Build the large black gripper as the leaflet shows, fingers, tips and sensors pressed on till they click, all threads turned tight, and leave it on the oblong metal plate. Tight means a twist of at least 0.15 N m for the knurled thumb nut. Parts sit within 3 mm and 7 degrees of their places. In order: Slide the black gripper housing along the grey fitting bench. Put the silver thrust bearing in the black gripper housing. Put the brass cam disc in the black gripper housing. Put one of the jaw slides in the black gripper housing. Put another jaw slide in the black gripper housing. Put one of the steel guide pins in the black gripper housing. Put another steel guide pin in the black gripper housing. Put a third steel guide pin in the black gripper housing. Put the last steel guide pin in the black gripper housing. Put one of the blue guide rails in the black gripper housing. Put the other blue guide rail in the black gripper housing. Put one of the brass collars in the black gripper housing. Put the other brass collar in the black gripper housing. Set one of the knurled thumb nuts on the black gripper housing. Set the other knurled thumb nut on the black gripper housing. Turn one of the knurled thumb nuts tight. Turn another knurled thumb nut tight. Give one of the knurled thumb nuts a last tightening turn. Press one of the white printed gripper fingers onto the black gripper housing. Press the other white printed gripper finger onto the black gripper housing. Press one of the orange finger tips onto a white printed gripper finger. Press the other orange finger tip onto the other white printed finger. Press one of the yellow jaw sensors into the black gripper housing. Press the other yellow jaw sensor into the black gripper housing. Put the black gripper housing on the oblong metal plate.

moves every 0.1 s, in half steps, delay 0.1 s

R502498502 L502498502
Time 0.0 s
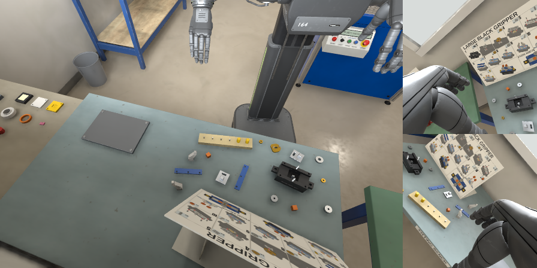C557 R501602397500600500492500400080t513490603i518589604m503590605r489590602l476588586e486591486 L584566343500600500508500600081t513510603i518411604m503410605r489410602l476412586e652524405

R502492502 L502494502
R502478502e500482498 L502480502e498484498
R502460502e500462500 L504462504e498464500
R504446502e500450500 L504446504e498450500
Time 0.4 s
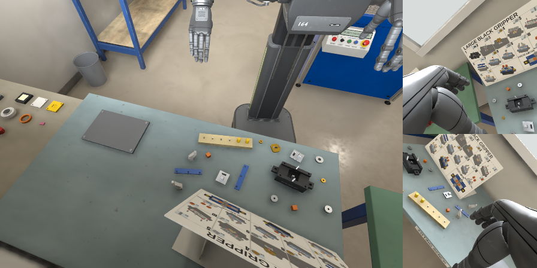C557 R501599397500600500492500400080t513490603i518589604m503590605r489590602l476588586e486588486 L583563343500600500508500600081t513510603i518411604m503410605r489410602l476412586e652522405

R504442504e500446498 L504442504e498448500
R504448504e500448500 L504448502e498450498
R502464502e500458504 L502464502e498460498
hold
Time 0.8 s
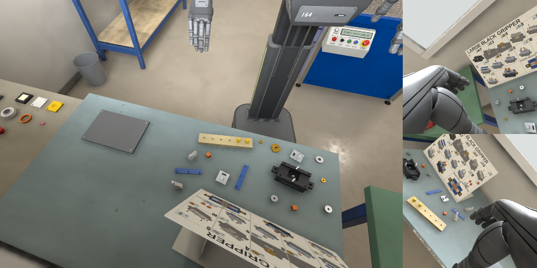C557 R501591397500600500492500400080t513490603i518589604m503590605r489590602l476588586e486579486 L584555343500600500508500600081t513510603i518411604m503410605r489410602l476412586e652513405

hold
R502496502
hold
hold
B504500495
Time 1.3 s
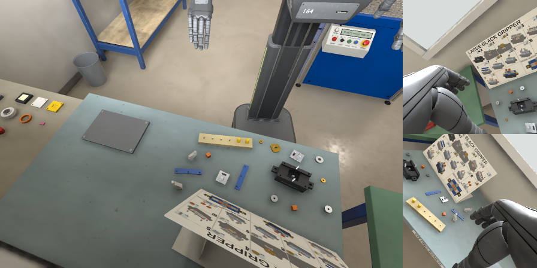C557 R501590397500600500492500400080t513490603i518589604m503590605r489590602l476588586e486578486 L584554343500600500508500600081t513510603i518411604m503410605r489410602l476412586e652512405

B514498482
B527496464
B537495451
B541494445
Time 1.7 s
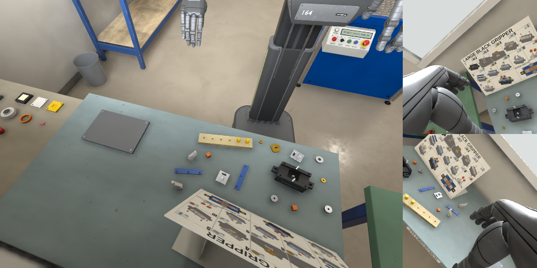C557 R492590399500600500482500402080t513490603i518589604m503590605r489590602l476588586e486578488 L569553337500600500518500598081t513510603i518411604m503410605r489410602l476412586e642512391

B540494447
B533496457
B520498473
hold
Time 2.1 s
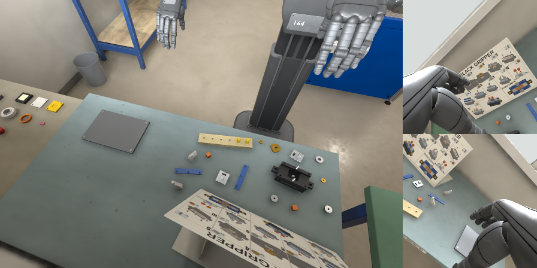C557 R478591399501600500469501405080t513490603i518589604m503590605r489590602l476588586e485578491 L546555328501600501531499595081t513510603i518411604m503410605r489410602l476412586e628512375

hold
hold
hold
hold
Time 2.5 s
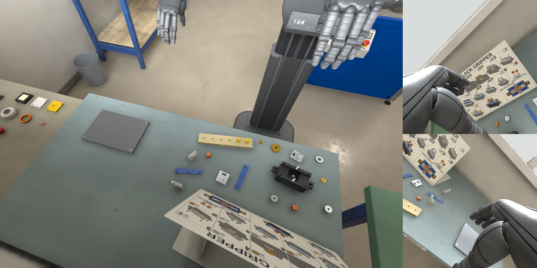C557 R480590402500600500469500405080t513490603i518589604m503590605r489590602l476588586e485578491 L548553330500600500531500595081t513510603i518411604m503410605r489410602l476412586e628512375

hold
hold
hold
hold
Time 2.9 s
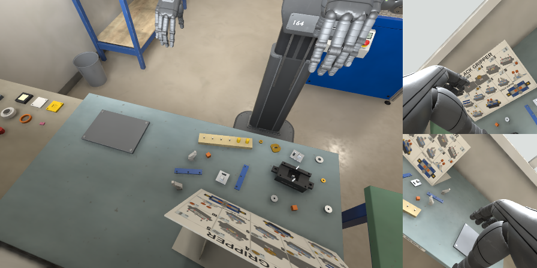C557 R479590401500600500469500405080t513490603i518589604m503590605r489590602l476588586e485578491 L547554329500600500531500595081t513510603i518411604m503410605r489410602l476412586e628512375

hold
hold
hold
L500502504502498504500
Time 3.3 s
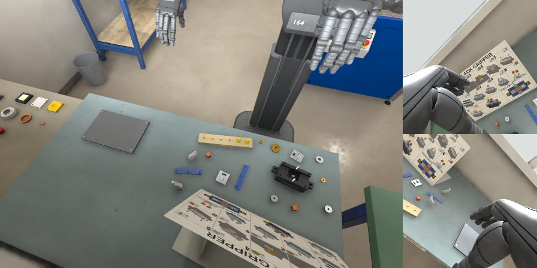C557 R479590401500600500469500405080t513490603i518589604m503590605r489590602l476588586e485578491 L547554329500600500531500595081t513510603i518411604m503410605r489410602l476412586e628512375

L495512510513496513500
L485530519530490530500
L472546528554480548500e521526458
L459556539579466564500e530538445
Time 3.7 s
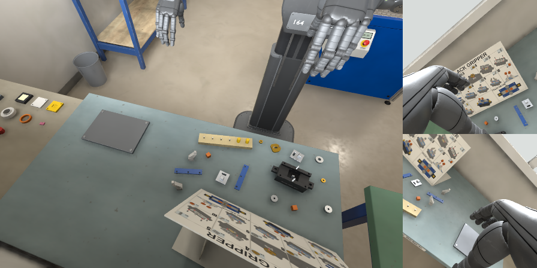C557 R479590401500600500469500405080t513490603i518589604m503590605r489590602l476588586e485578491 L544558332486598515526490596081t513510603i518411604m503410605r489410602l476412586e630514371

L451552546604448578500e539550435
L449540546631430586500e552568422
L456520532658408590500e564584417
L472504500685390586500e573602414
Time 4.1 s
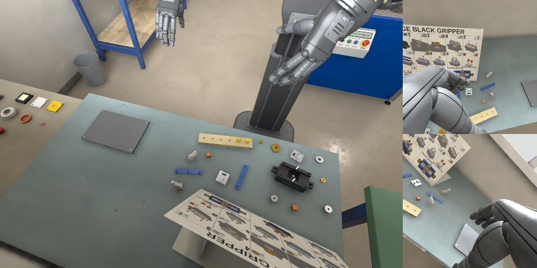C557 R479590401500600500469500405080t513490603i518589604m503590605r489590602l476588586e485578491 L533565341433551554511436576081t513510603i518411604m503410605r489410602l476412586e638524359

L497500456711376576500
L529516407732366566500
L564552369749362555500
L601604352758362546500
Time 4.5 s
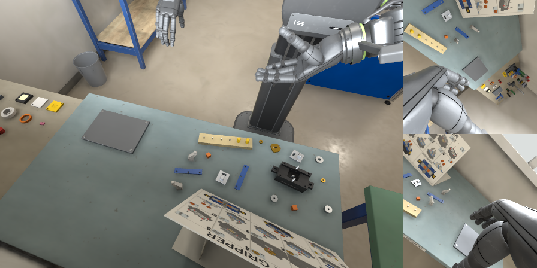C557 R479590401500600500469500405080t513490603i518589604m503590605r489590602l476588586e485578491 L533564327404472492529409470081t513510603i518411604m503410605r489410602l476412586e653544347

L631660359758364536500
L648704392747368525500
L651722434724374512500e569556505
L648718470697380503500
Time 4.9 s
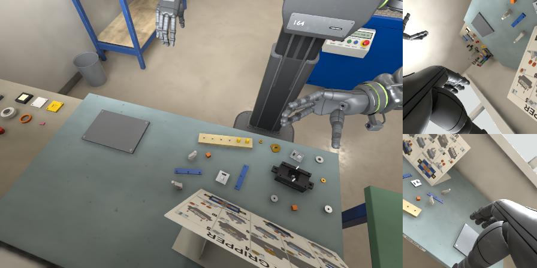C557 R479590401500600500469500405080t513490603i518589604m503590605r489590602l476588586e485578491 L557596305448535423583502445081t513510603i518411604m503410605r489410602l476412586e669562345

L644696499672384496500e533494509
L638668517648388494500e525490508
L629638528622396492500e521482508
L611608533598408490500e517488507
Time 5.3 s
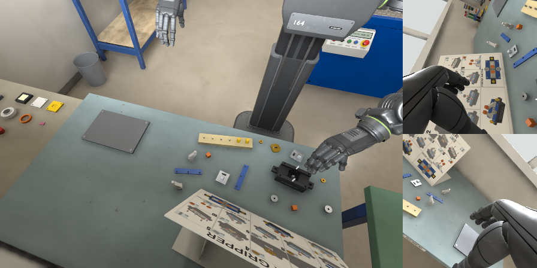C557 R479590401500600500469500405080t513490603i518589604m503590605r489590602l476588586e485578491 L582629307488593465596520522081t513510603i518411604m503410605r489410602l476412586e675562346

L591580533573424490500e510488505
L564552525552446492500e506490504
L537528517530468494500e502490502
hold
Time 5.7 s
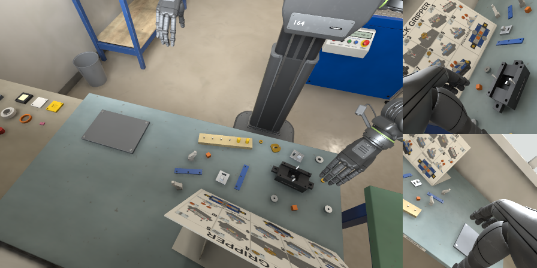C557 R479590401500600500469500405080t513490603i518589604m503590605r489590602l476588586e485578491 L594640313499600498581502559081t513510603i518411604m503410605r489410602l476412586e677561347

hold
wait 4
L504498502
hold
hold
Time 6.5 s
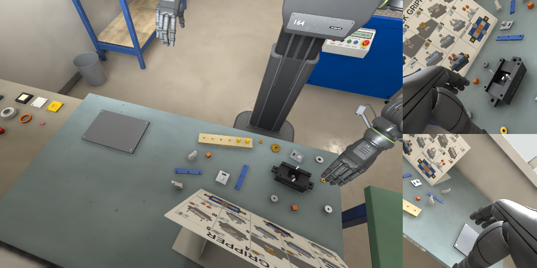C557 R479590401500600500469500405080t513490603i518589604m503590605r489590602l476588586e485578491 L595640313500600500580500560081t513510603i518411604m503410605r489410602l476412586e677561347

L502498502
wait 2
L478500504500488500500t500496501i500505501m500505500r500505500l500503502
L452502504500476500500t500490503i500505502m500503501
L424510506500468500500t500499500i500503501m500502500r500501500l500501501
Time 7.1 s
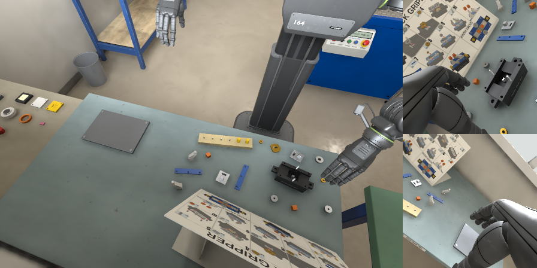C557 R479590401500600500469500405080t513490603i518589604m503590605r489590602l476588586e485578491 L592641313500600501576499565080t513507604i518415605m503414605r490414602l476414587e674562346

L410518505498464502500t500499500m500502500r500501500l500501501
L416528507498464502500
L434534505498464502500e419538486
L458536505498464502500
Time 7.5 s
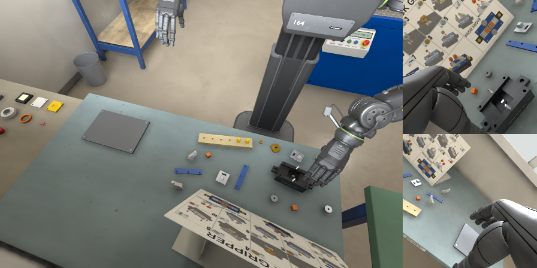C557 R479590401500600500469500405080t513490603i518589604m503590605r489590602l476588586e485578491 L578645314500600500561499579078t513506604i518415606m503415605r490415602l476415588e660568342

L476532504498466500500
L490522503498476500500
hold
hold
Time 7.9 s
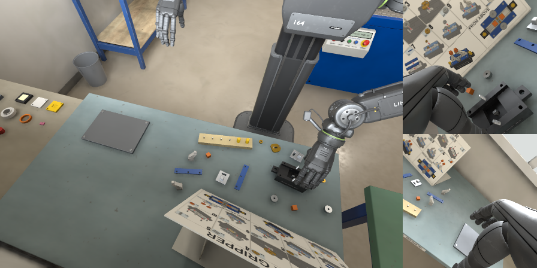C557 R479590401500600500469500405080t513490603i518589604m503590605r489590602l476588586e485578491 L574649314500600500548500587078t513506604i518415606m503415605r490415602l476415588e654572342

hold
hold
L492508507
L485516511502498502500
L487526511
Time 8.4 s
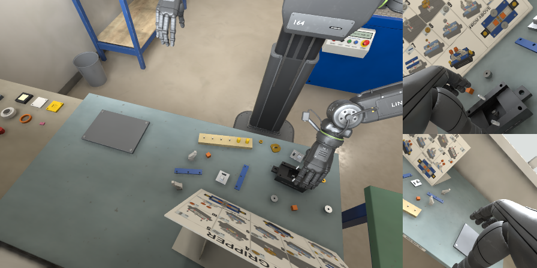C557 R479590401500600500469500405080t513490603i518589604m503590605r489590602l476588586e485578491 L574650314500600500548500588078t513506604i518415606m503415605r490415602l476415588e653573342

L492530507
L498532504500500500500
L502532502
L504534502
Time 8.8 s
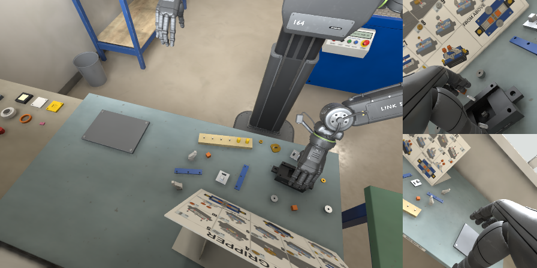C557 R479590401500600500469500405080t513490603i518589604m503590605r489590602l476588586e485578491 L572655315500600501547500588078t513506604i518415606m503415605r490415602l476415588e651577342

L504532502
L502526502e488510501
L502516502e492504501
hold
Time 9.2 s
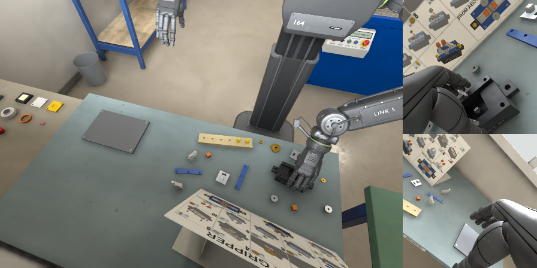C557 R479590401500600500469500405080t513490603i518589604m503590605r489590602l476588586e485578491 L572661316500600501547499588078t513506604i518415606m503415605r490415602l476415588e649580342

hold
hold
Lt500497500m500502500r500503500
Lt500495500i500503500m500505500r500505500l500502501
Lt500495500r500505500
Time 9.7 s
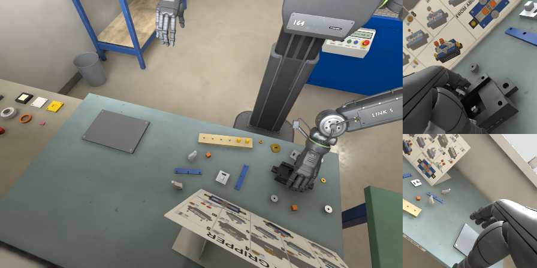C557 R479590401500600500469500405080t513490603i518589604m503590605r489590602l476588586e485578491 L572661315500600500547500588073t513503605i518416606m503417605r490417602l476416588e649580342

Lt500495500i500503500m500505500r500505500
Lt500495500i500503500m500505500r500505500l500502501
Lt500495500m500505500r500505500
Lt500495500i500503500m500505500r500505500l500502501
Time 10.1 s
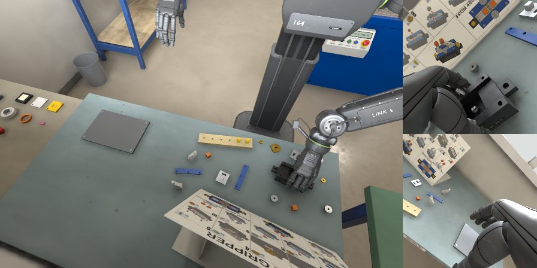C557 R479590401500600500469500405080t513490603i518589604m503590605r489590602l476588586e485578491 L572661315500600500547500588062t513497605i518421606m503424605r490424602l476418589e649580342

Lt500495500i500502499m500505500r500505500l501503501
Lt500495500i500502499m500505500r500505500
Lt499500500i500503500m500499500r500499500l500503501
Lt500501500i500506500m500499500r500499500l500505502
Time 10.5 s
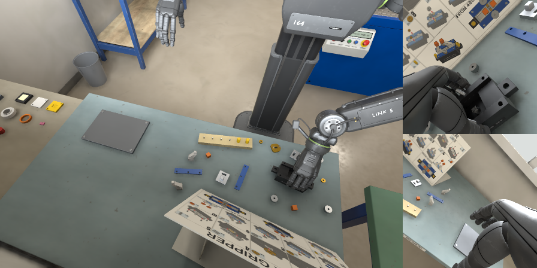C557 R479590401500600500469500405080t513490603i518589604m503590605r489590602l476588586e485578491 L572661315500600500548500588057t513494604i518424605m503426606r490426602l477422590e649580342

Ll500509501
Li501500500l500508501
Lt500490500i500504501m500503500r500501500l500503500
Lt501478498i500509500m500506499r500503500
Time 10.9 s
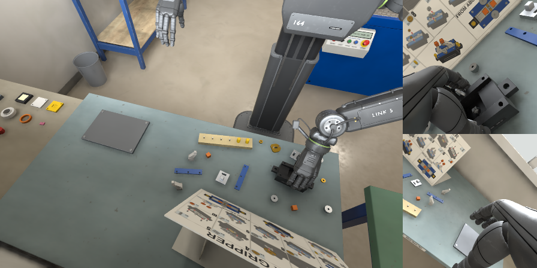C557 R479590401500600500469500405080t513490603i518589604m503590605r489590602l476588586e485578491 L572661315500600500548500588056t513495605i518426606m503426606r490425602l477429592e649580342

Lt501476497i499511499m500506499l500501500
Lt501476497i499512499m500507499r500503500l500503500
Lt501475496i500514499m500508499
Lt501474496i500514499r500504500l500504501
Lt502473495i500515499
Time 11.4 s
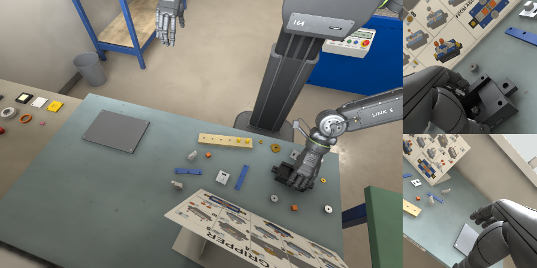C557 R479590401500600500469500405080t513490603i518589604m503590605r489590602l476588586e485578491 L572661315500600500548500588053t513493605i518428605m503427605r489427602l477430592e649580342

Lt502472495m500508499
hold
Ll500502500
hold
R502500500
R500504498498500498500
R498510496496500494500e502512500
R497518492495500492500e500522494
R495524488493500491500e499526492
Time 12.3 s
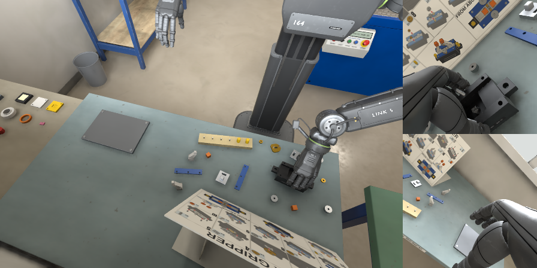C557 R479591400502600499469499405080t513490603i518589604m503590605r489590602l476588586e485580491 L572661315500600500548500588053t513493605i518428605m503427605r489427602l477430592e649580342

R495532482491500489500e502528494
R494536478491500485500e502536494
R498542472489498483500e501538488
R501550466486496481500e501546482 Lt500472495l501503500
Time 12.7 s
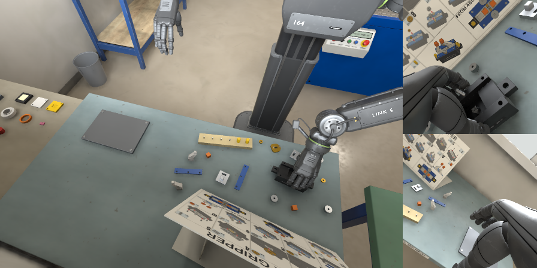C557 R478597397510599494469498405080t513490603i518589604m503590605r489590602l476588586e485586489 L572661315500600500548500588053t513492605i518428605m503427605r489427602l477430592e649580342

R505556458486496481500e500550478
R510562449484494479500e499552468
R517566438484494479500e499554462
R527568430484490479500e499556456 Ll500501500
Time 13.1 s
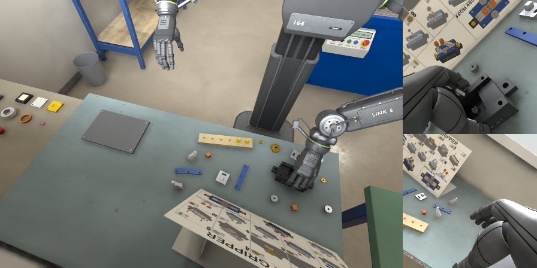C557 R479607389522597487472494404080t513490603i518589604m503590605r489590602l476588586e485594485 L572661315500600500548500588053t513492605i518428605m503427605r489427602l477431591e649580342

R538570421484488481500e500560446
R551570414482486481500e499558438
R563568407483484483500e501556432
R575564402483480485500e500550424
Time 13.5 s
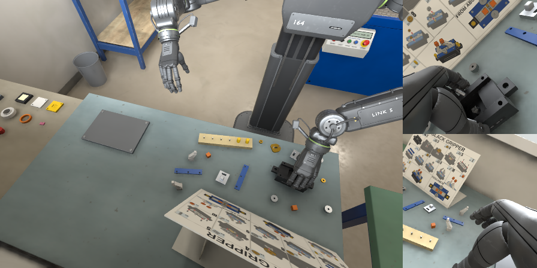C557 R485619375535592481478489403080t513490603i518589604m503590605r489590602l476588586e485603475 L572661315500600500547500588053t513492605i518428605m503427605r489427602l477430591e649580342

R586560397485478489500e497542416
R596556398485476493500e497534410
R602552400486474497500e497524408
R605546405486472501500e498514404
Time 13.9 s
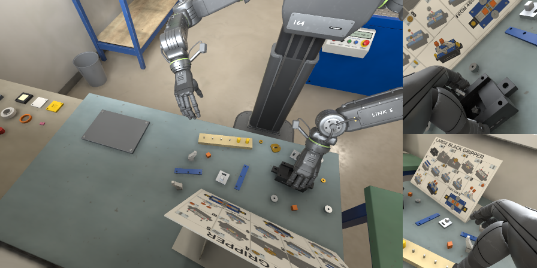C557 R500629357543588480490483402080t513490603i518589604m503590605r489590602l476588586e484609460 L572661315500600500547500588053t513492605i518428605m503427605r489427602l477430591e649580342

R606542413489472507500e498504404 Ll499501501
R602538422489472511500e497494406
R597536430489472515500e497486408
R585534439491472519500e497478412
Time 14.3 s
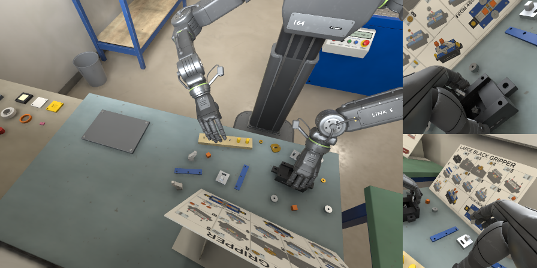C557 R517637343543588482507477403080t513490603i518589604m503590605r489590602l476588586e484609445 L572661315500600500547500588053t513492605i518428605m503427605r489427602l477430592e649580342

R574534448492474521500e498470418
R561532457492476525500e498464424
R547530466492478525500e499460432
R534526471492480527500e499460440
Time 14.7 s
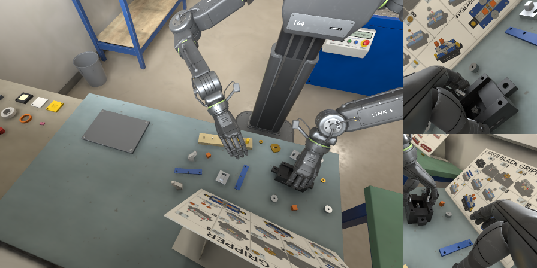C557 R529643334535592484525474407080t513490603i518589604m503590605r489590602l476588586e484604432 L572661315500600500548500588053t513492605i518428605m503427605r489427602l477430592e649580342

R520524476494482527500e500460448
R511520481494486525500e500462454
R505518486496488522500e501464462
R501514488495490518500e501468468
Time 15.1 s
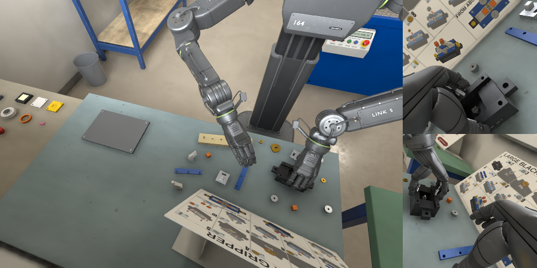C557 R532648329523596483538476411080t513490603i518589604m503590605r489590602l476588586e484597424 L572661315500600500548500588053t513492605i518428605m503427605r489427602l477430592e649580342

R497510490497492516500e502474474
R496506494497494512500e501480482
R498502496499496508500
hold
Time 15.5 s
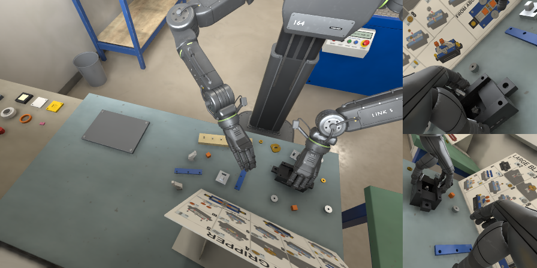C557 R531650328515597482544477413080t513490603i518589604m503590605r489590602l476588586e484593421 L572661315500600500548500588053t513492605i518428605m503427605r489427602l477430592e649580342

hold
R502498502500500502500
hold
hold
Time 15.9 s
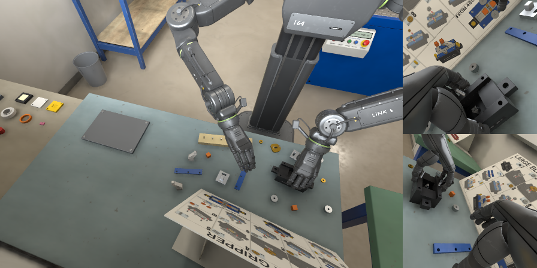C557 R530650327514598482545478413080t513490603i518589604m503590605r489590602l476588586e484593420 L572661315500600500548500588053t513492605i518428605m503427605r489427602l477430592e649580342

hold
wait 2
R504498504
hold
hold
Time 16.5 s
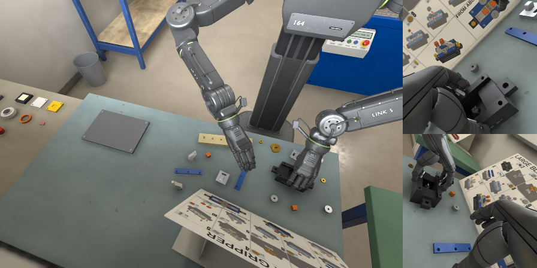C557 R531650328513598482545478413080t513490603i518589604m503590605r489590602l476588586e484593420 L572661315500600500548500588053t513492605i518428605m503427605r489427602l477430592e649580342

hold
L500492502500498500500
L498484504500496500500
L491480509500490502500
L479478516500486502500
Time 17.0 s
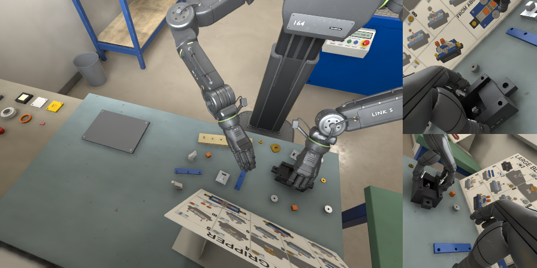C557 R531650327513598483545478413080t513490603i518589604m503590605r489590602l476588586e483593421 L571660316500600500545500589053t513492605i518427605m503427605r489427602l476431592e649579342

L470480522500482500500
L462482527500482500500
L462486527500482500500
L468490525498482500500
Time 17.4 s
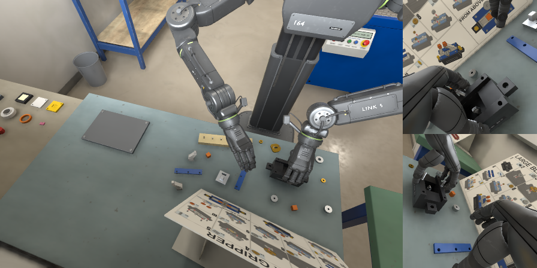C557 R531650328513598482545478413080t513490603i518589604m503590605r489590602l476588586e483593421 L565658319500600501536499593053t513492605i518427605m503427605r489427602l476431592e643580343

hold
L493494509
L500494504500498500500
hold
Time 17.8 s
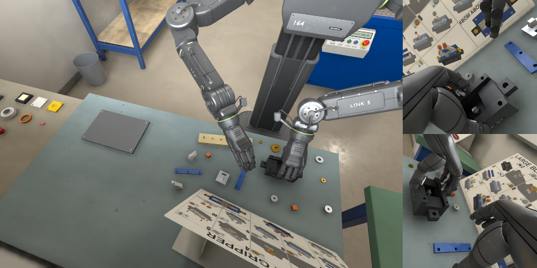C557 R531650328513598482545478413080t513490603i518589604m503590605r489590602l476588586e483593421 L563657321500600500531500595053t513492605i518427605m503427605r489427602l476431592e639581343

L502496502
hold
L500500502
L500506502500502496500
L500510502
L502512502
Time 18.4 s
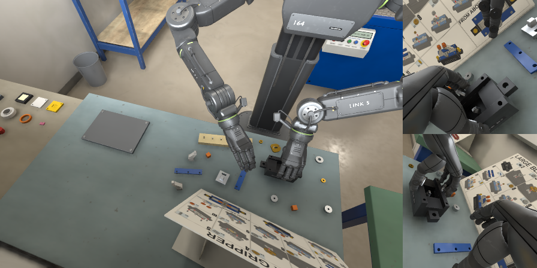C557 R531650328513598482545478413080t513490603i518589604m503590605r489590602l476588586e483593421 L563658321501600500531499595053t513492605i518427605m503427605r489427602l476431592e638582344

L502510502
L502508502
hold
hold
